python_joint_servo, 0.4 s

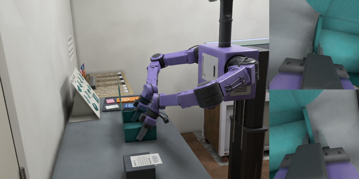R joints 81 37 75 108 -108 -93 114, 531 -142 24, 49 -18 -85, -11 -98 15, 30. L joints 84 38 72 108 -113 -76 104, 537 107 25, 52 -1 -86, -4 -100 -1, 13. Torso joints 785. Base. Camera 702 1281 624, -13 -95 -28, -99 15 -6
right.servo_j([1.411, 0.653, 1.312, 1.881, -1.890, -1.621, 1.983])
right.gripper.move(0.030)
left.servo_j([1.461, 0.664, 1.265, 1.892, -1.975, -1.335, 1.822])
left.gripper.move(0.013)
torso.move(0.785)
base.move(0.000, 0.000, 0.000)

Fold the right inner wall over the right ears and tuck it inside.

right.servo_j([1.498, 0.754, 1.362, 1.984, -1.768, -1.545, 1.881])
right.gripper.move(0.029)
left.servo_j([1.465, 0.664, 1.263, 1.898, -1.984, -1.344, 1.844])
left.gripper.move(0.007)
base.move(0.000, 0.000, 0.001)
